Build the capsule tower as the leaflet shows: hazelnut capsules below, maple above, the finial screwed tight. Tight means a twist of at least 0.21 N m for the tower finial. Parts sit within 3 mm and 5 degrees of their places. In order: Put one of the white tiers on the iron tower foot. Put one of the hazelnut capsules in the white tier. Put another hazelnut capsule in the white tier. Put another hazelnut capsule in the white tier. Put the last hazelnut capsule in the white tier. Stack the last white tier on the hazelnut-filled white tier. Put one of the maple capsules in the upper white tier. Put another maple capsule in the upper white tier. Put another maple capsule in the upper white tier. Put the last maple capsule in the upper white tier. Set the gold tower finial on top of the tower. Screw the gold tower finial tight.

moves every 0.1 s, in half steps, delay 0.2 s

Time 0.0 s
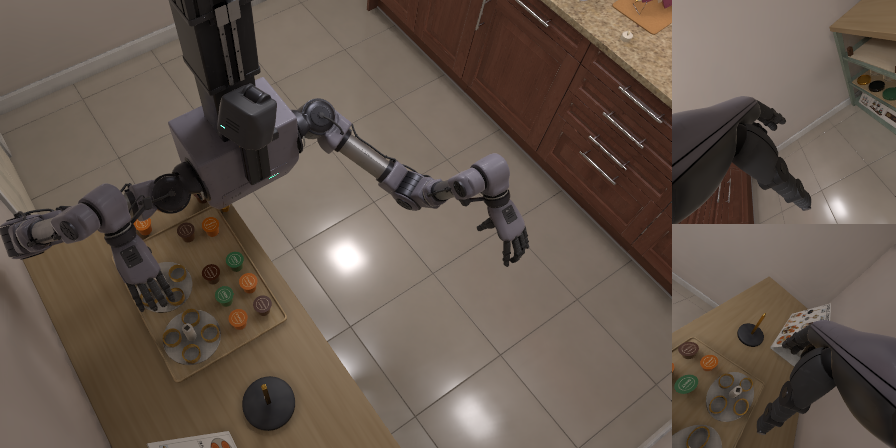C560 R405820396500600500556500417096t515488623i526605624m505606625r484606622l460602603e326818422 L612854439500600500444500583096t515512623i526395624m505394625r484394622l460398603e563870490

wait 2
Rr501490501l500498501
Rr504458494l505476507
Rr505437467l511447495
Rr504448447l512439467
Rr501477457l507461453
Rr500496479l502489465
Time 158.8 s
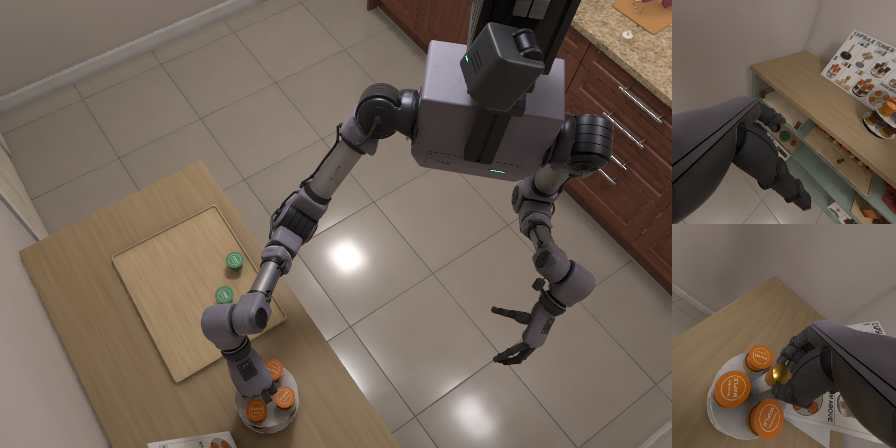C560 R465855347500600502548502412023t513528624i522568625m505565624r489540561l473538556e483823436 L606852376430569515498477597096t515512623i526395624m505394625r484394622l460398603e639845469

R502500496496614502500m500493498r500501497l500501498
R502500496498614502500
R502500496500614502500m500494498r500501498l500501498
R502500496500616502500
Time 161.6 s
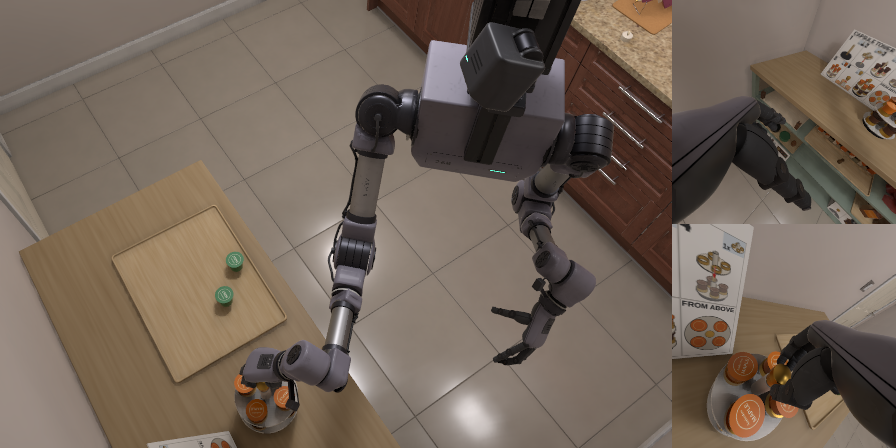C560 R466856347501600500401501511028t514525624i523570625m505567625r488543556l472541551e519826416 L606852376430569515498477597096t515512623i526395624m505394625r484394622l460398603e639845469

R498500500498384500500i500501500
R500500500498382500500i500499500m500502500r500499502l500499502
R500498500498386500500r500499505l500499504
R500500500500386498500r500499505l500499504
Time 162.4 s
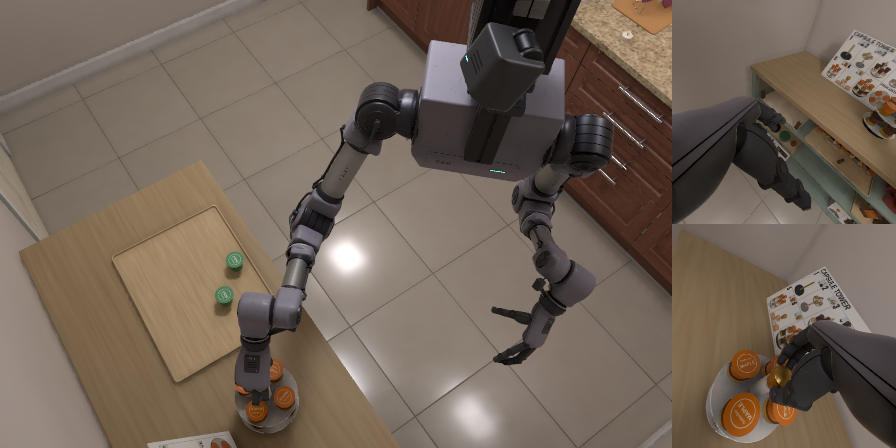C560 R466856347498600500505500400033t514523624i523571625m505571625r488541562l473539556e493833443 L606852376429569515498477597096t515512623i526395624m505394625r484394622l460398603e639844469

R498498500500384496500t501500500r500499502
R498498498502386498500
R500498500502388498500
R502496500502400498500
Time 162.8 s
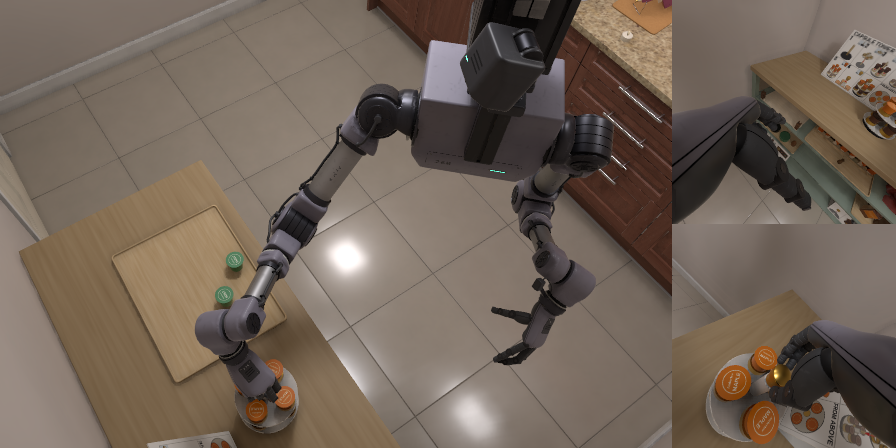C560 R466856347499600499579501439034t515523624i523572625m505571625r489540566l473538560e483821432 L606852376430569515498477597096t515512623i526395624m505394625r484394622l460398603e639844469

R502498500502422498500
R504498502504454498500
hold
hold
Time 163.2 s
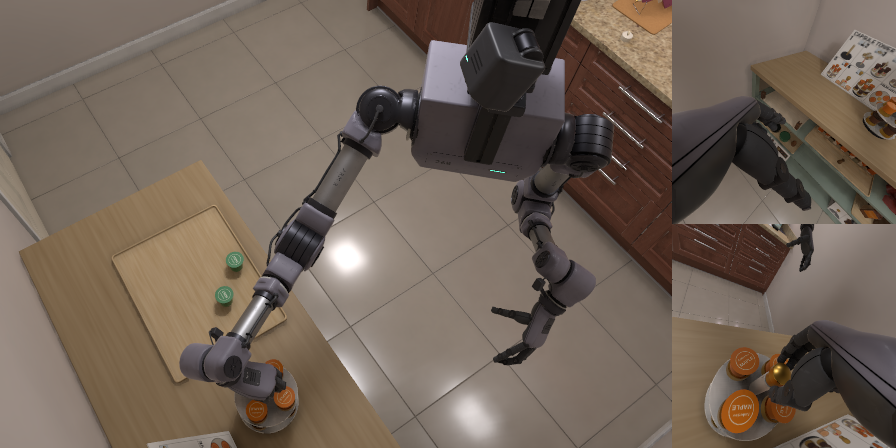C560 R466856347500600498600500501034t515523624i523572625m505571625r489540566l473538560e487802409 L606852376430569515498477597096t515512623i526395624m505394625r484394622l460398603e639844469

hold
Rt500501500i500499500m500499500
R500500502500504500500t500505500i500496500m500496500
R500500502500508500500i499492500
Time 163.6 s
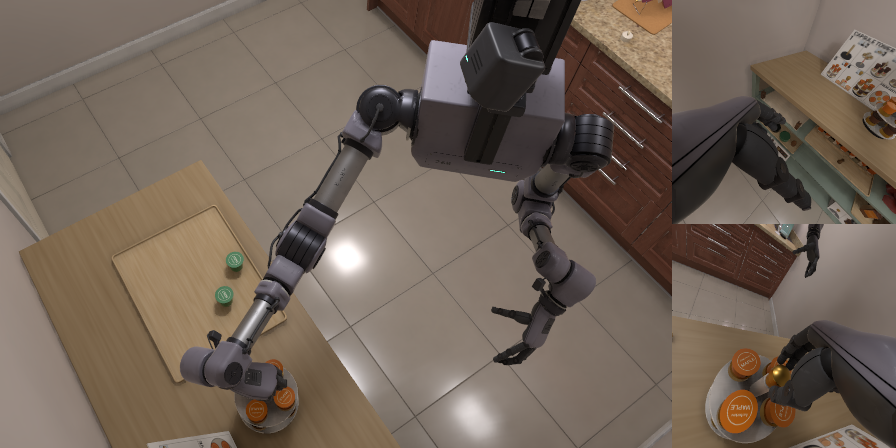C560 R466855347500600500600500503034t515523624i523572625m505571625r489540566l473538560e488798406 L606852376430569515498477597096t515512623i526395624m505394625r484394622l460398603e639844469

R500500502500512500500t500499500i500496500m500496500
R502500500500532500500t500499500i500496500m500496500
R500502500500556500500i500501500m500496500
R500502502500584500500t500505499i500498500m500499500
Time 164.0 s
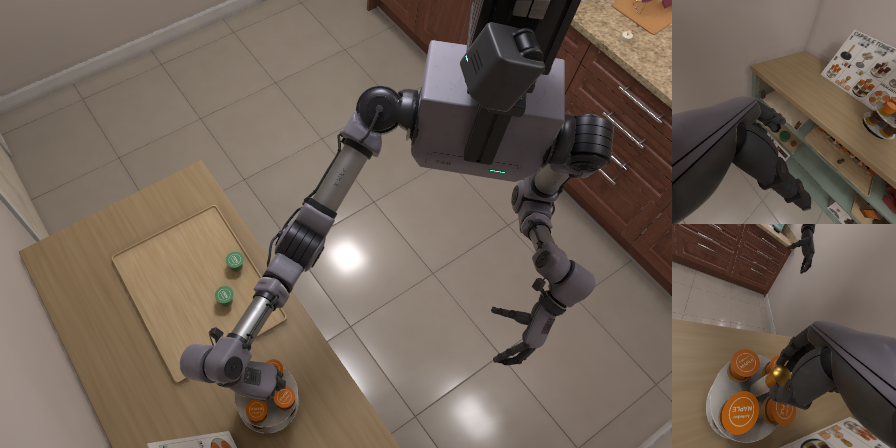C560 R466855347500600500600500495028t515524625i522567625m505567625r489540566l473538560e487802409 L606852376430569515498477597096t515512623i526395624m505394625r484394622l460398603e639844469

R500500502500602500500t501513497i500495498m500497498r500500498l500500498
R500500502498610500500t502520495i499490497m500493497r500500497
R500500500498614500500t503520495i499490497m500491496l500500497
R502500500498612498500m500490496r500500497
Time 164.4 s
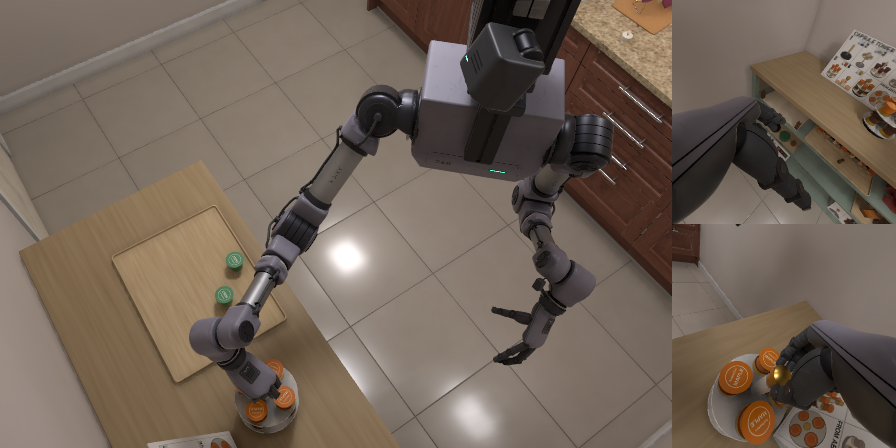C560 R466855347499600501576502436025t514526624i522566625m505566625r489540565l473538559e483817427 L606852376430569515498477597096t515512623i526395624m505394625r484394622l460398603e639845469

R502500500498610500500i499489497r500500497l500500498
R502500500498612500500l500500498
R500500500498612500500r500500497l500500498
R500500500498612502500
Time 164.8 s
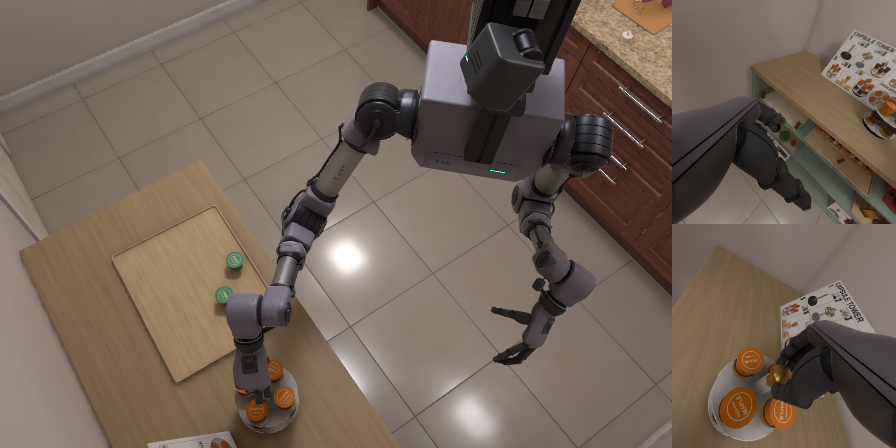C560 R466856347500600501503501400024t514527624i522566625m505566625r489540561l473538556e489830443 L606852376430569515498477597096t515512623i526395624m505394625r484394622l460398603e639845469

R502500500500612502500r500501497l500501498
R502500500502614502500
R502502500502612502500
R502502500502612502500t503517495r500501499l500501498
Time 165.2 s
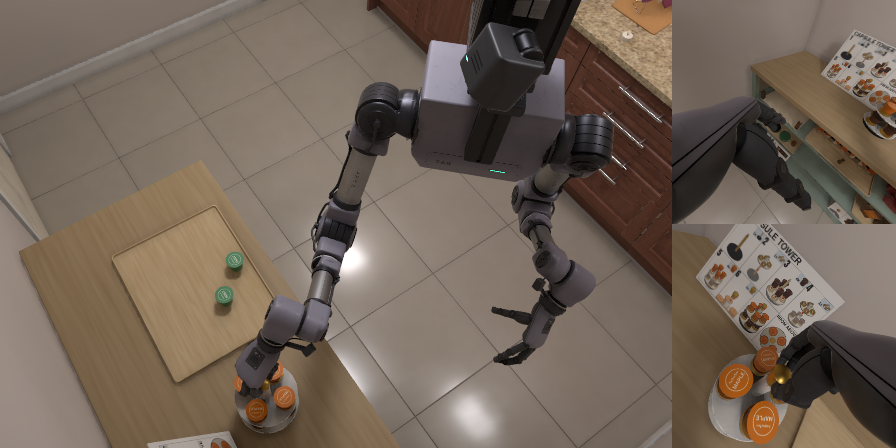C560 R466856347501600499427501431024t514528624i522567625m505566625r488540558l473538554e508836438 L606852376430569515498477597096t515512623i526395624m505394625r484394622l460398603e639844469

R502500502502614502500
R502500502502614502500
R502500500504610502500r500501499l500501499
R502500500504596500500
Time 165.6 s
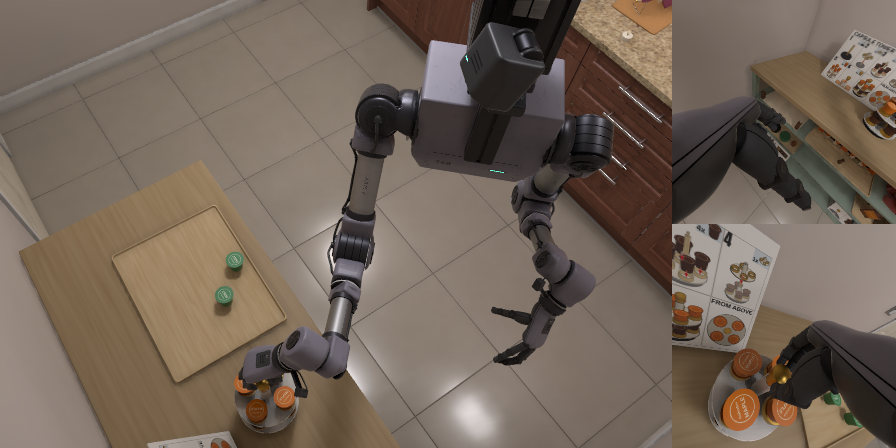C560 R466856347501600499400501508024t515527624i522567625m505566625r488542557l472539552e518830422 L606852376430569515498477597096t515512623i526395624m505394625r484394622l460398603e639844469

R502500502502576500500
R502500502502546500500
hold
hold
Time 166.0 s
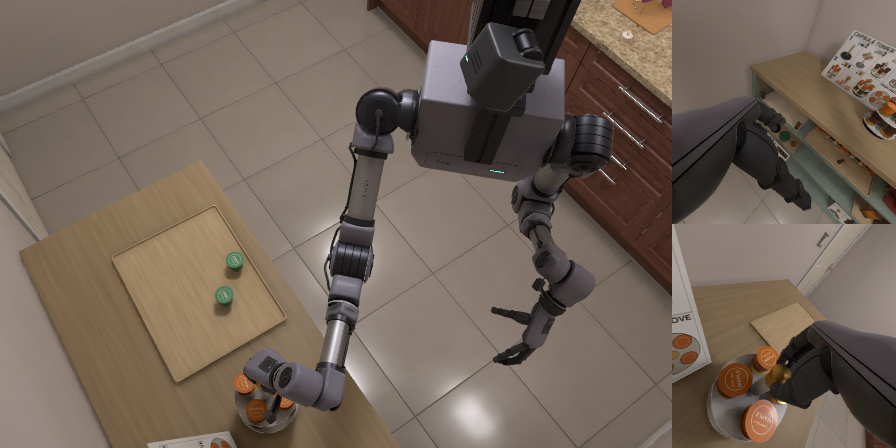C560 R466856347500600499425500566024t516527624i522567625m505565625r488542556l472540551e516816407 L606852376429569515498477597096t515512623i526395624m505394625r484394622l460398603e639844469

R502500502
R500500500500500500500t500518495
hold
hold
hold
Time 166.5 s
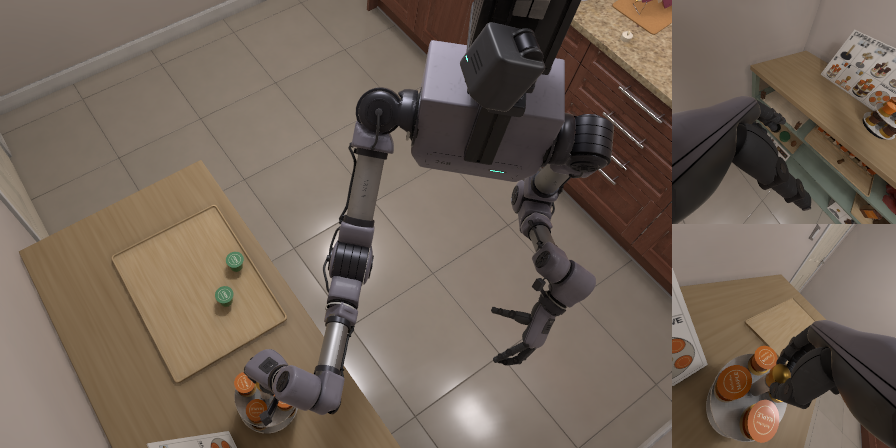C560 R466856347500600500428500569024t516527624i522566625m505565625r488543556l472540551e516814405 L606852376430569515498477597096t515512623i526395624m505394625r484394622l460398603e639844469

R500500500500500500500
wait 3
Rt500517495i499489497m500492497
R502500502500496500500t500508498i500495499m500496499
R502500502500490500500t501500500i500501500m500499500
R502500502502478500500t500499500m500501500
R502500500502460500500
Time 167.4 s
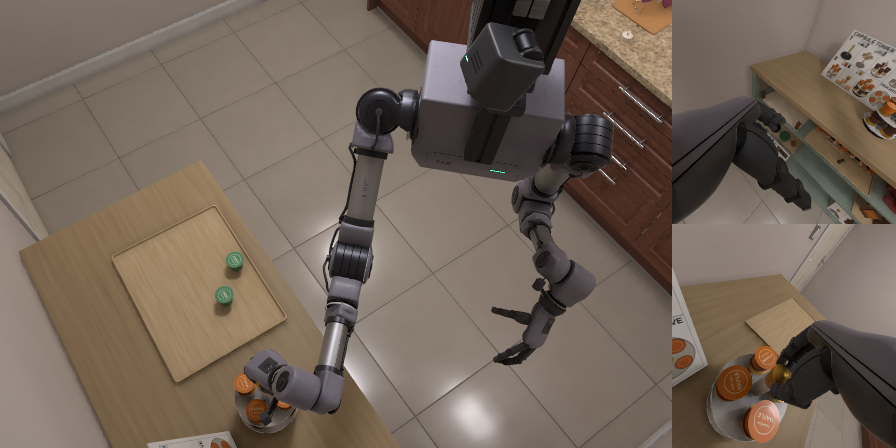C560 R466856347500600499427500568024t515527624i522567625m505565625r488543556l472540551e516814405 L606852376430569515498477597096t515512623i526395624m505394625r484394622l460398603e639844469

R500502498500428500500t499499500i500501500m500501500
R498502498498398500500m500502500
R500502502500388500500t500496500i500503500m500503500
R500500502500384500500t500497500m500503499
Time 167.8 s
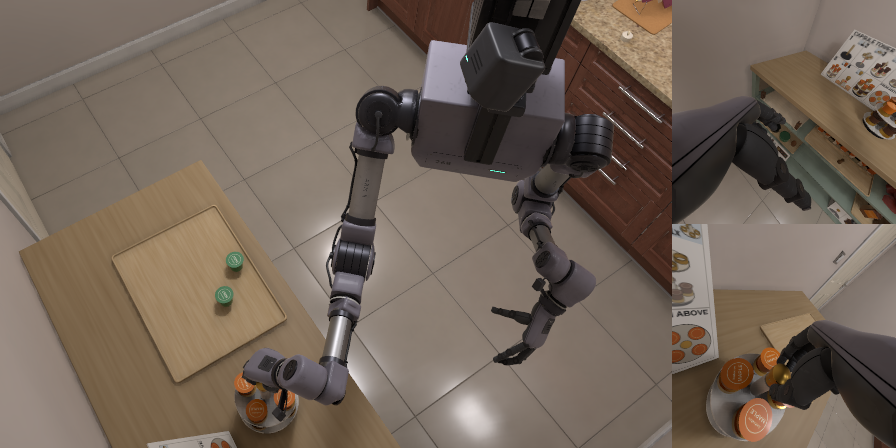C560 R466856347500600500409500541028t516525624i522569625m505567625r488543556l472540551e518822412 L606852376430569515498477597096t515512623i526395624m505394625r484394622l460398603e639844469

R500498500498386500500t500498500
R498498500498382500500m500501500r500498505l500499504
R498500500498382500500r500497506l501497505
R500500500498384500500r500498508l501498506
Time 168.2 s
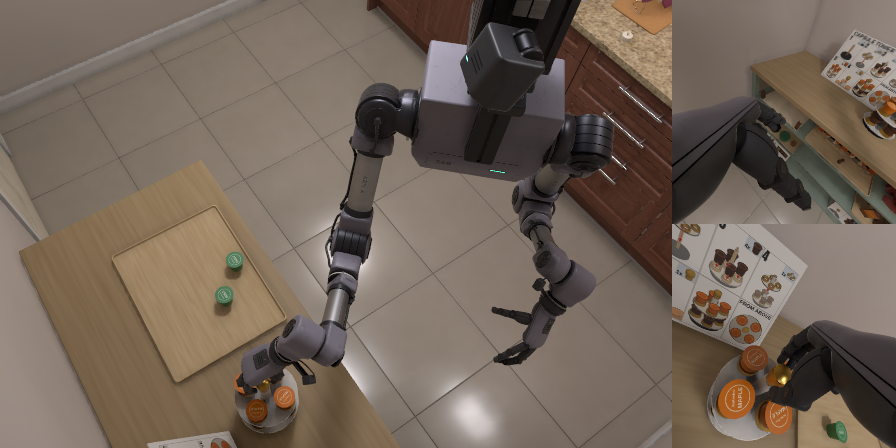C560 R466856347500600501409501458034t515522624i523572626m505570624r488543556l472540551e516834430 L606852376430569515498477597096t515512623i526395624m505394625r484394622l460398603e639845469

R500500500500382498500l500499504
R500498500500382496500r500500504l500500503
R498496500500382496500l500500502
R498498500500384496500
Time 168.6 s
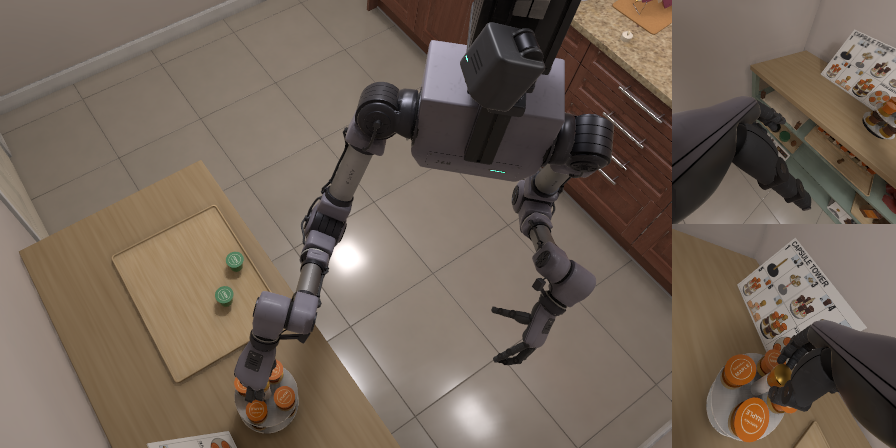C560 R466856347499600501474501403034t515522624i523572626m505571625r489540564l473538557e498835442 L606852376429569515498477597096t515512623i526395624m505394625r484394622l460398603e639844469

R498498500500384496500l500500501
R498498500500386496500
R498498500500388496500
R500498498500392498500
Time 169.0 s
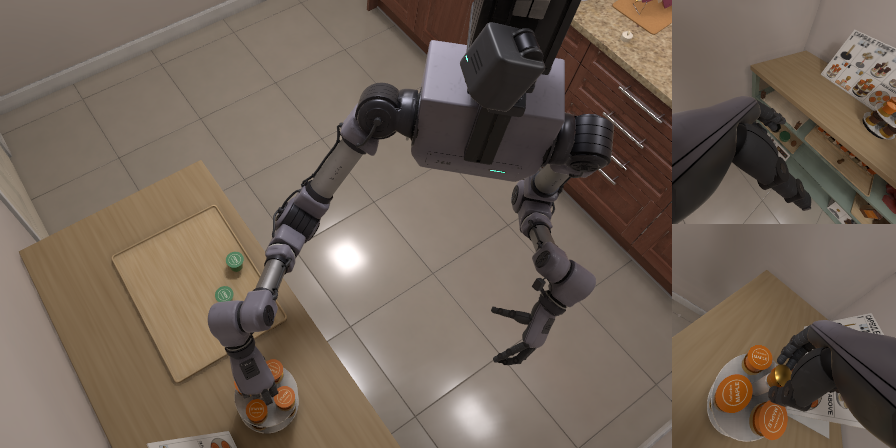C560 R466856347499600501559501419034t515522624i523572626m505571625r489540566l473538559e483824436 L606852376429569515498477597096t515512623i526395624m505394625r484394622l460398603e639844469

R502496498502406498500
R502496500504424498500m500501500
R502496502504450500500
R504496502502476500500
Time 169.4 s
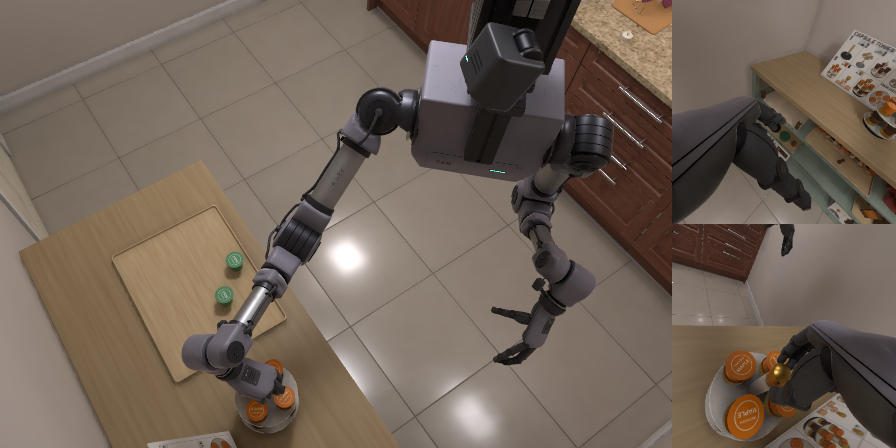C560 R466856347500600499599500485034t515522624i523572626m505571625r489540566l473538559e486807413 L606852376430569515498477597096t515512623i526395624m505394625r484394622l460398603e639844469

hold
hold
Ri500499500
Rt500504500i500496500m500497500
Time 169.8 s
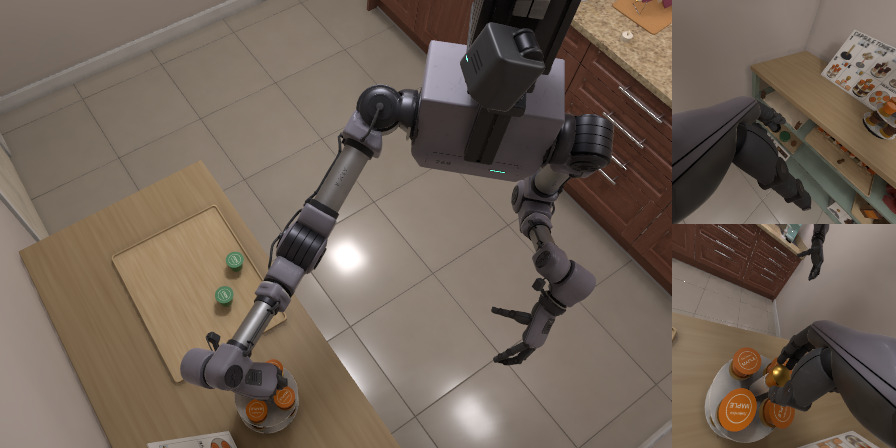C560 R466856347500600499600500508035t515522624i523572626m505572625r489540566l473538559e488797405 L606852376430569515498477597096t515512623i526395624m505394625r484394622l460398603e639844469

R500500502500504500500t500505500i499494500m500496500
R500500500500508500500i499494500m500496500
R500500500500512500500t500499500i499494500m500496500
R498500500500532500500i500499500m500496501
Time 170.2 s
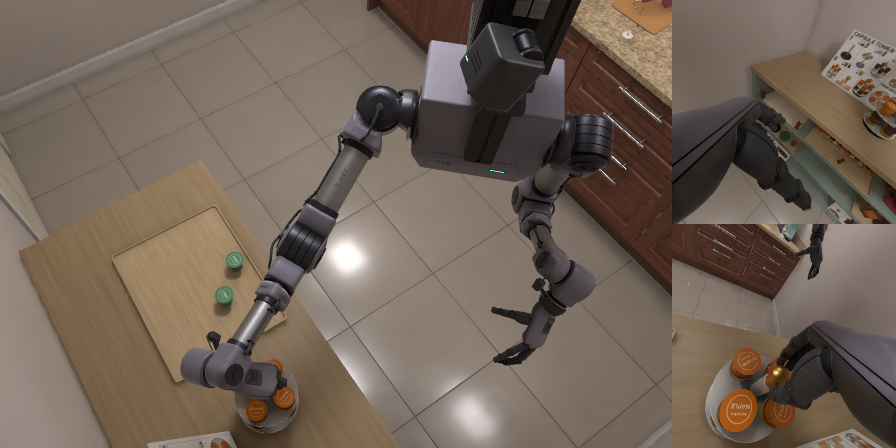C560 R466856347500600500600500506029t515524625i522567626m505569625r489540566l473538559e488798406 L606852376430569515498477597096t515512623i526395624m505394625r484394622l460398603e639844469

R498502500500556500500m500496500
R498502502500584500500t500505499i500495499m500499500
R498500500500604500500t501513498i499491498m500496498r500501498l500500498
R500500502500612500500t501520495i499487497m500493497r500500497
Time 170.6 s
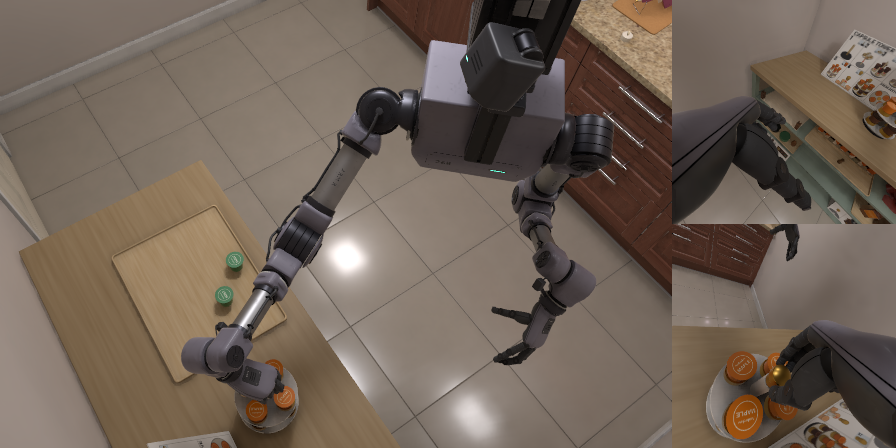C560 R466856347499600500597501475028t515523625i522567626m505565626r489540566l473538559e486807414 L606852376430569515498477597096t515512623i526395624m505394625r484394622l460398603e639845469

R500500500498612500500t502520494i499487496m500491496l500500497
R500502500496612500500t503520494i499485496m500490496r500500497
R500500500496614500500r500500497l500500498
R500500500498614500500l500500498
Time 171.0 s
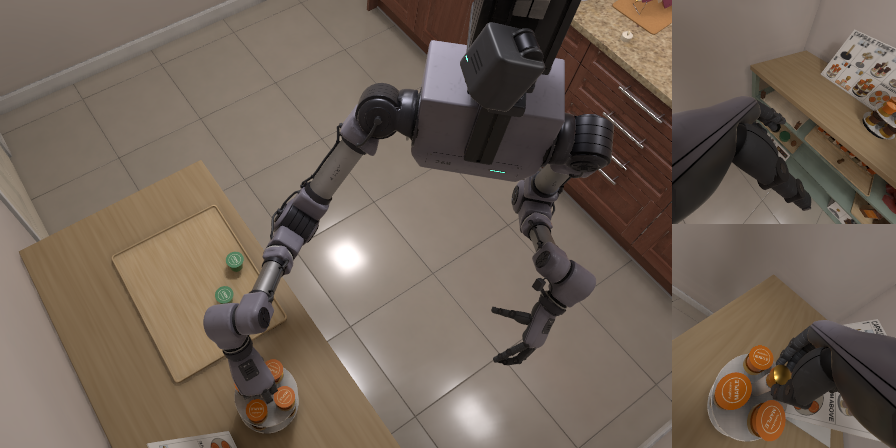C560 R466856347499600501546501411024t514527624i522566626m505565625r489540563l473538557e484824436 L606852376430569515498477597096t515512623i526395624m505394625r484394622l460398603e639845469

R500502500498612500500t504520494r500500497l500500498
R500502500500614502500
R500500500502612502500r500501497l500501498
R502500500502616502500
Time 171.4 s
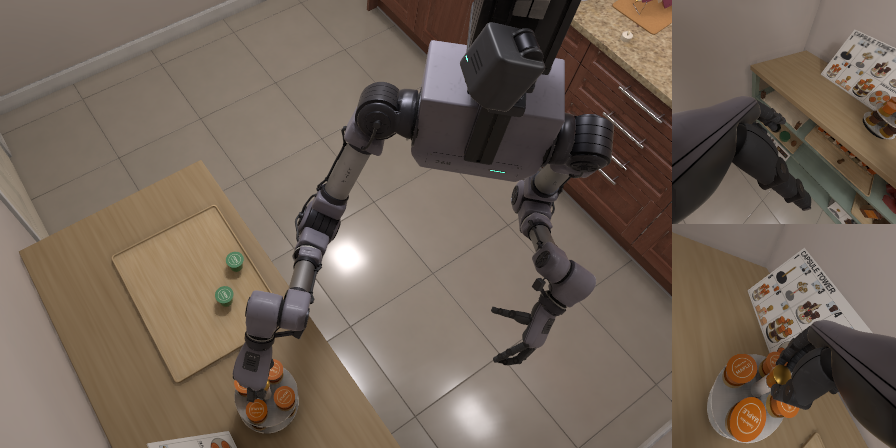C560 R466856347501600500464500407024t514527624i522565626m505565625r489540560l473538555e497835442 L606852376430569515498477597096t515512623i526395624m505394625r484394622l460398603e639844469

R502502500500616502500
R502502500502612502500t504520494r500501499l500501498
R502500500502612502500
R502502500502612502500
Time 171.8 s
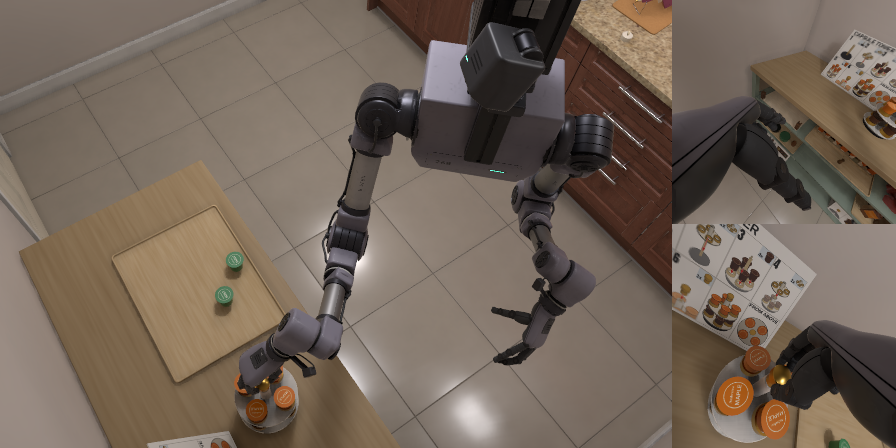C560 R466856347501600499406501466024t514527624i522565626m505565625r488541557l473539553e515835430 L606852376430569515498477597096t515512623i526395624m505394625r484394622l460398603e639844469

R502500500502614500500r500501499l500501499
R502500500502596500500
R502500500504578500500
R502500500502546500500
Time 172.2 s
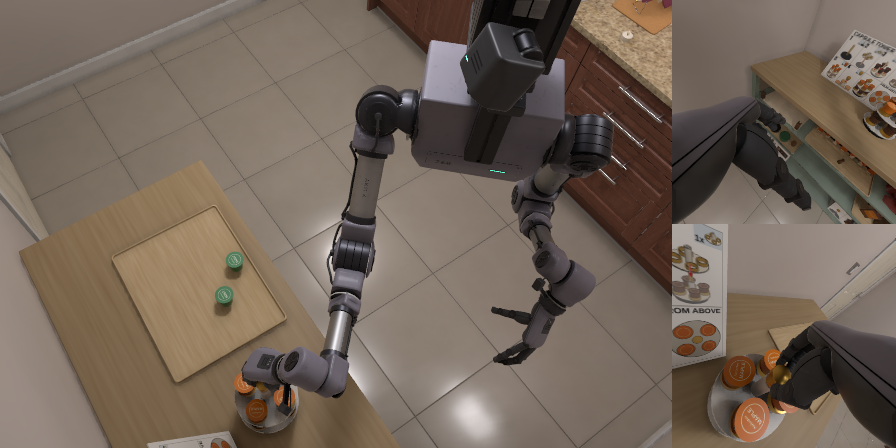C560 R466856347500600499411501546024t515526624i522565626m505565625r488542556l472540551e518823413 L606852376430569515498477597096t515512623i526395624m505394625r484394622l460398603e639844469

hold
hold
R502500500502500500500t503514496i499488496m500495498
hold
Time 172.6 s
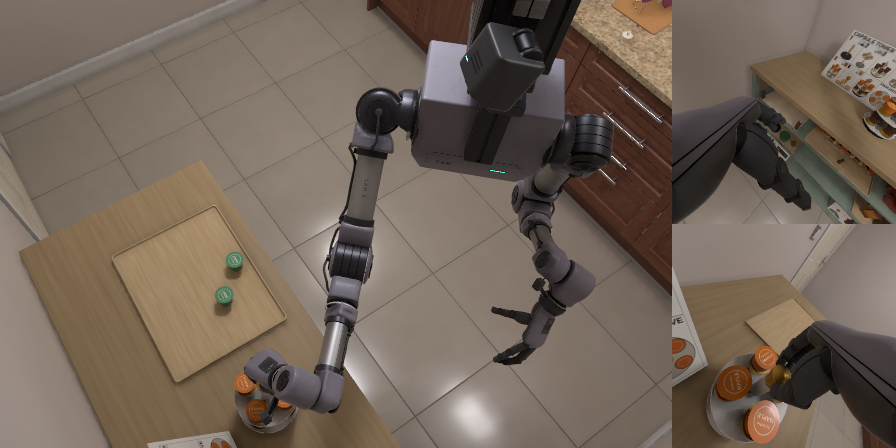C560 R466856347500600499427500568024t515526624i522565626m505564625r488543556l472540551e516814405 L606852376430569515498477597096t515512623i526395624m505394625r484394622l460398603e639844469

hold
R502500500500498500500t502512498i499491498m500496499
R502500498500494500500t500504499i500497499m500499499
R500500498500480500500t499500500i500501500m500501500
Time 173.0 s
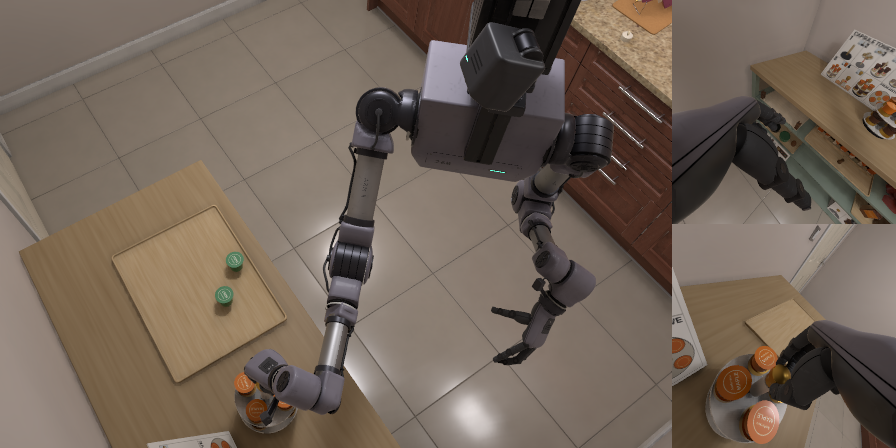C560 R466856347500600500427500568024t516526624i522566626m505565625r488543556l472540551e516814405 L606852376430569515498477597096t515512623i526395624m505394625r484394622l460398603e639844469

R500500498500460498500t500499500
R500502500500428498500t500499500
R500502500500400500500t500498500i500500499m500501500
R502502500500386500500t500496500i500502500m500502500
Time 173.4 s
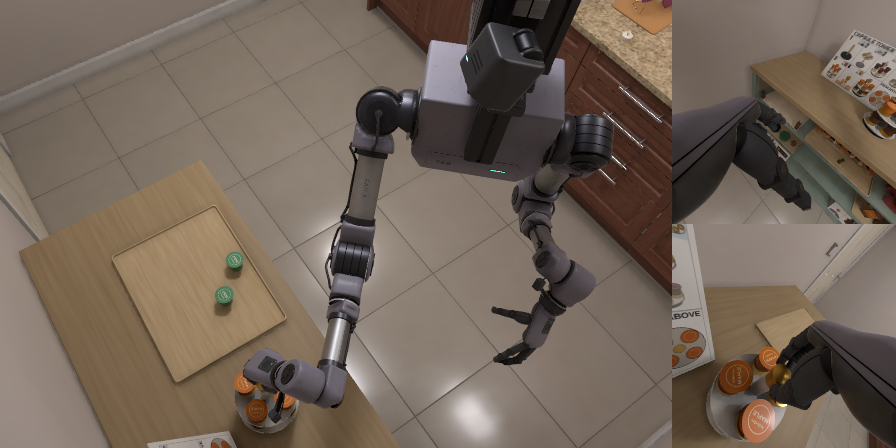C560 R466856347501600500413501550027t516525624i522568626m505567625r488543556l472540551e517818408 L606852376430569515498477597096t515512623i526395624m505394625r484394622l460398603e639844469

R500500500498384500500t500496500i500504500m500504500
R500500500498384500500t500498500m500504499
R500500502498386500500r500500501l500500501
R498500500498384500500t500501500i500502499m500501500r500499505l500499504
